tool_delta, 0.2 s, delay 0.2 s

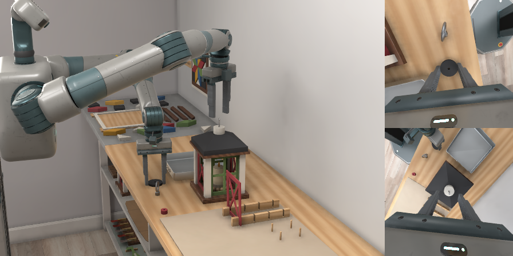R 91 607 2019, 0 100 0, 70 0 71, 61. L -148 904 2094, 0 100 0, -99 0 -17, 54. Base. Camera 918, 0 31 95, 100 1 0

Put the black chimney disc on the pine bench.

R500500520 L500500501500500500522 B500500500
